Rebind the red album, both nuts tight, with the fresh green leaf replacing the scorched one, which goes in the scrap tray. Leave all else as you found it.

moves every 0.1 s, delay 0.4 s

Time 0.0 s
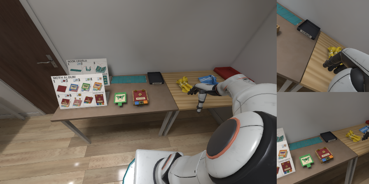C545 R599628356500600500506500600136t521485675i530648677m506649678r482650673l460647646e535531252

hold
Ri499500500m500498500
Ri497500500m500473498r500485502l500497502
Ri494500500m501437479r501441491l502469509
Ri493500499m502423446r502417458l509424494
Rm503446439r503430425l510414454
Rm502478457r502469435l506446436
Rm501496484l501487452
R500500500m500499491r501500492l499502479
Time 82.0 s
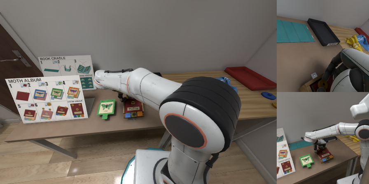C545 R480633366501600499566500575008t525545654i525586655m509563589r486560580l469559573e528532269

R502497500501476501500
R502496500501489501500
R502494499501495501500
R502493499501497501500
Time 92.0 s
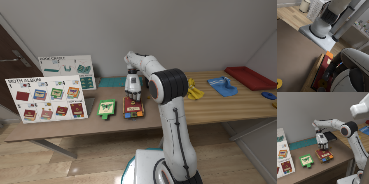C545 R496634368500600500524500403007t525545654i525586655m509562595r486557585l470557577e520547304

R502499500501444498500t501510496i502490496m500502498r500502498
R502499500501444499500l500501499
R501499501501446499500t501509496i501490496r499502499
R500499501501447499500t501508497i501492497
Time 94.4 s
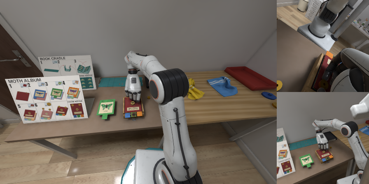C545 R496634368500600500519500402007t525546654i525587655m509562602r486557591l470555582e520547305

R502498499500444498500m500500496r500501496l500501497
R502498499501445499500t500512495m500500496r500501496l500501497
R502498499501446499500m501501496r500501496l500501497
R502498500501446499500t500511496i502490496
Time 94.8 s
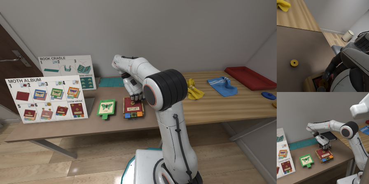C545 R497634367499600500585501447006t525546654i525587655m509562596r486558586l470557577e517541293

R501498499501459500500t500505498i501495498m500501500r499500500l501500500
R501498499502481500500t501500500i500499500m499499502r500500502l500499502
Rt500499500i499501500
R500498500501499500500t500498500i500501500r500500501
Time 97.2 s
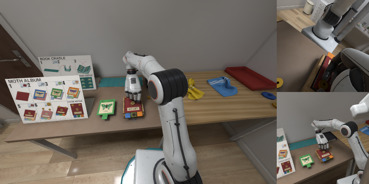C545 R496634368502600500505500400011t524542654i525587656m509562605r486557594l470556585e522547305

R501499497500444499500t500509497m500500496r500500496
R502499497500444499500m500500496r500501496l500501497
R502499498501444498500m500500496r499501496l500501497
R502499498501445498500m500500496r499501496l500501497
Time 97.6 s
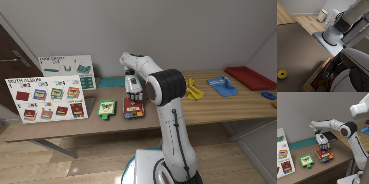C545 R496634367499600500552501415007t525546654i525587655m509562599r486557589l470556580e518545300

R502498498501445499500m500500496r499501496l500501497
R503498499501445499500t500508497m500501496l500501497
R503499499501455499500t500505498i501496498m500500499r500501499l500500499
R502499499501476500500t500501500i500499500m500500502r500499502l500499502
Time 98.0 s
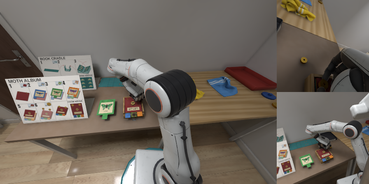C545 R497634367500600500598500482007t525546654i525587655m509562594r486557584l470558576e520537284

R502499499501503500500t500499500i500501500
R501499498501531500500t500498500i500501500m500500502
R500500499501549500500t500498499i500502499
R499501500500555500500
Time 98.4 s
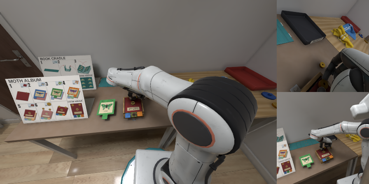C545 R498634367500600499586500551008t525546654i525587656m509562591r486558581l469558573e530532269

R499501500499555501500
R499501500499555501500
R500501500499554501500m500500501
R499501501499554501500
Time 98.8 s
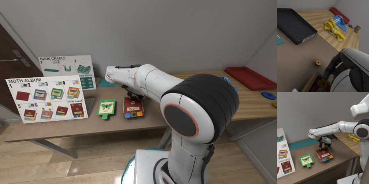C545 R498634367500600501600500503011t525543654i525589655m509562593r486557583l469558575e521537283

R500500501499554502500t500501501i500497502m500500512r500500510l501498509
R501500501499554502500
R501499501500545502500t499501501i499501501
R500499501500525502500t500505498i500500499m500500501r500501501l500500501
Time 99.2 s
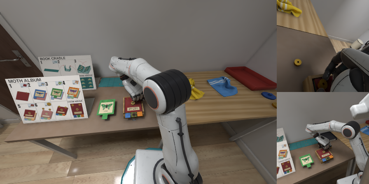C545 R497634367501600501570500428012t525542654i525590655m509562594r486557583l469558575e517545300

R500500500500500502500t500509497i500496498m500500495r500500496l501501496
R501500499500473501500t501510496i501492496
R501499497500454501500m500500495r500500496l501501496
R501499497500446500500t501509497i502492497m500500496r500500496l501501497
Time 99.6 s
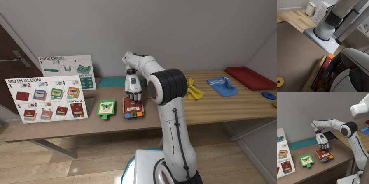C545 R496634368502600500506500400011t525543655i525588656m509562605r486557593l470555584e522547305

R502498498501445499500m500500496r500501496l501501497
R502498498501444498500i501492498m500500496r500501496l500501497
R502498498501444498500m500500496r500501496l500501497
R502498499500444498500i501492497m500500496r500501496l500501497
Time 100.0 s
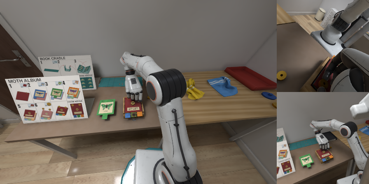C545 R496634367499600500548500412007t525546654i525587655m509562599r486557588l470557580e518546301

R503499499500445499500m500500496r500501496l500501497
R503498499501445499500
R502498499502453500500t500505498i501496498m500501499r500501499
R502498499502472500500t500501500i500499500m500500501r500500501l500500501
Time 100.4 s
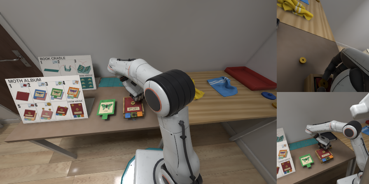C545 R497634367500600500597500478007t525546654i525587656m509562594r486558583l470558575e520538285

R502499499501497500500t500499500i500501500m500500502
R501499500501525500500t500499500r500499501
R500499500501546500500t500498500i500502500
R499500500500554500500
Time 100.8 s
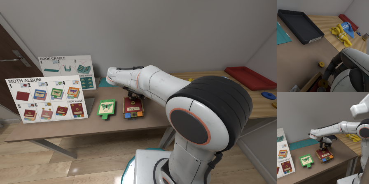C545 R498634367500600499587500549008t525546654i525588656m509563591r486559581l469559573e530532269

R499501500499555501500t500499499
R499501500499555501500
R500501500499556501500
R499501501499554501500
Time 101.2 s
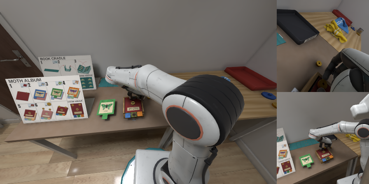C545 R498633367500600501600500507011t525543655i525589656m509562592r487558582l469559574e521536282

R500501501499555501500t500504501i500497501m500500513r499499512l501497511
R500500501499554502500t500503500i500499500l501497510
R501499501500547502500t500506499i500496499m500500507r499500506l501498505
R501499501500529502500t501509497i501494497m500500496r500501496l501501496
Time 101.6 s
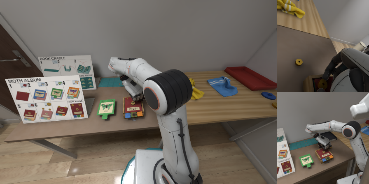C545 R497634367501600501572500431012t525542654i525590656m509562592r487558582l469559574e517545299

R501499500500505502500t502510496i501492496m500500495r500500496l501501496
R501499499500478502500t502510496i501492496m500500495r500500496l501501496
R502499498500457501500t502507498i501494498m500500496r500501496l500501497
R502499497501448500500t501505499i501496499m500500496l500501497
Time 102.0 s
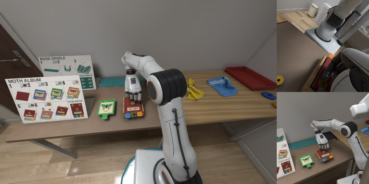C545 R496634368502600500507500400009t524545654i525588656m509562603r486557592l470556583e522547306

R502499498501444499500t500506498i501495498m500500496r500501496l500501497
R503499498501444498500t500507497i501493497m500500496r500501496l500501497
R503499499500445498500t500508497i501492497m500500496r500501496l500501497
R503498499500445499500t500509496m500501497r500501497l500501497
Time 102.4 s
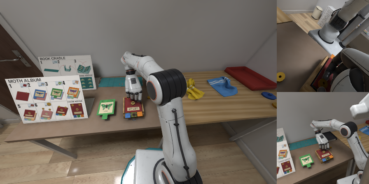C545 R496634367499600500545500411007t525546654i525588655m509562596r486558586l470558577e518546301

R503498500501446499500i501492497m500501497r499502498
R503498500502445499500t501510497i502491497m500502498
R502498500501449499500t501507498i501493498m500501499
R502498499501468500500t500502499i500498499m500500501r500499500
